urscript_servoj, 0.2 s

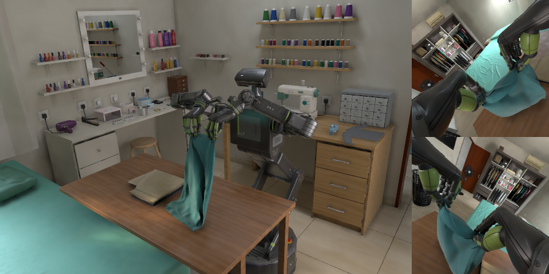R joints 115 26 -84 99 -117 71 -104, 547 11 1146, 33 26 -91, 92 11 37, 2, tips 17 35 124, 22 51 126, 4 54 124, -12 44 121, -27 49 110. L joints 111 43 -76 93 82 -70 28, 562 135 1162, 28 -11 -96, -85 44 -29, 0, tips 14 -42 123, 23 -52 126, 4 -59 124, -13 -49 122, -27 -51 109. Torso joints 328. Base. Camera 1559 1021 1644, -69 -64 -34, -67 74 -5
servoj([2.0013, 0.4495, -1.4610, 1.7292, -2.0335, 1.2405, -1.8207]) # right
rq_move(249) # right
set_thumb([0.017, 0.035, 0.124]) # right
set_index([0.022, 0.051, 0.126]) # right
set_middle([0.004, 0.054, 0.124]) # right
set_ring([-0.012, 0.044, 0.121]) # right
set_little([-0.027, 0.049, 0.110]) # right
servoj([1.9429, 0.7462, -1.3187, 1.6280, 1.4321, -1.2152, 0.4831]) # left
rq_move(255) # left
set_thumb([0.014, -0.042, 0.123]) # left
set_index([0.023, -0.052, 0.126]) # left
set_middle([0.004, -0.059, 0.124]) # left
set_ring([-0.013, -0.049, 0.122]) # left
set_little([-0.027, -0.051, 0.109]) # left
set_torso([0.328])
set_base([0.000, 0.000, 0.0000])

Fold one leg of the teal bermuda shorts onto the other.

servoj([2.0257, 0.4346, -1.4400, 1.6468, -2.0175, 1.2240, -1.8729]) # right
rq_move(255) # right
set_thumb([0.019, 0.064, 0.111]) # right
set_index([0.019, 0.032, 0.117]) # right
set_middle([0.004, 0.049, 0.121]) # right
set_ring([-0.012, 0.043, 0.120]) # right
set_little([-0.027, 0.050, 0.110]) # right
servoj([1.9811, 0.6770, -1.2975, 1.4967, 1.4510, -1.2426, 0.3986]) # left
set_thumb([0.018, -0.067, 0.112]) # left
set_index([0.019, -0.032, 0.117]) # left
set_middle([0.004, -0.056, 0.122]) # left
set_base([0.000, 0.000, 0.0001])
